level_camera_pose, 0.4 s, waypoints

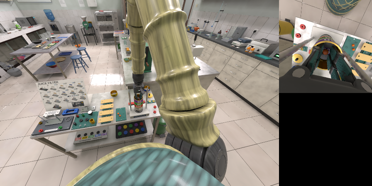R -7 597 553, 0 100 -1, -98 0 -18, 22. Base. Head -41 44. Camera 803, 0 69 72, 100 0 0
R498649388500600499402500482022 B500500500 E500500

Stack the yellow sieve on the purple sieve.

R498648388501600499402500482029
